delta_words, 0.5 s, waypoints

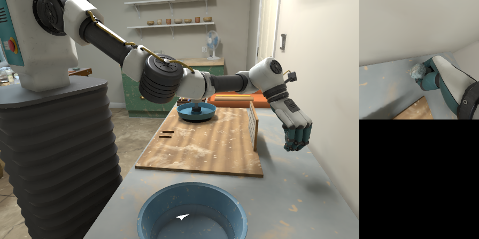R 315 321 591, 1 100 7, 52 5 -85, 0, tips 17 46 121, 23 58 125, 4 56 125, -12 53 121, -27 55 109. Base. Camera 412, -2 36 93, 100 5 0

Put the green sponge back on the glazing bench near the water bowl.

R left 21 down 31 near 95 cw 27 tipright 9t502519490i498483493m500493496r500500500 B500500500
